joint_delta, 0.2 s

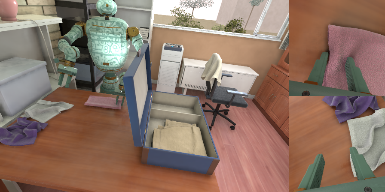R joints 83 7 -75 52 70 -91 -90, 701 -109 222, 51 -16 -85, -29 -96 0, 47. L joints 45 33 -53 80 70 -81 -120, 548 218 18, 26 -14 -95, 1 -99 15, 32. Torso joints 359. Base. Camera 1523 431 709, -85 -2 -52, -8 99 9

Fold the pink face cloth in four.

R500499500498500501498500 L496498504498503513493497 B500500500
